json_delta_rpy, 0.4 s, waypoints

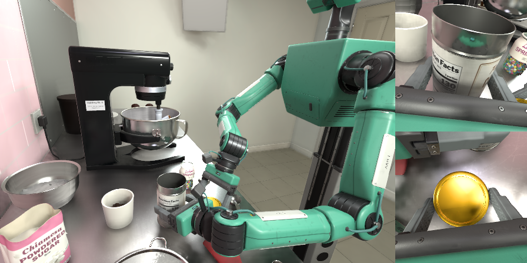R 545 242 17, 37 27 -89, 61 -79 1, 88. L 669 272 56, 60 -77 -21, -79 -61 0, 82. Camera 673 760 454, -14 -93 -33, -99 12 5

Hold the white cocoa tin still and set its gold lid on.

{"right": {"position": {"x": -4.9, "y": -10.4, "z": 29.0}, "rotation": {"roll": 0.0, "pitch": -0.1, "yaw": 0.0}, "grip": 0.71}, "left": {"position": {"x": 0.0, "y": 0.1, "z": 0.6}, "grip": 0.65}}
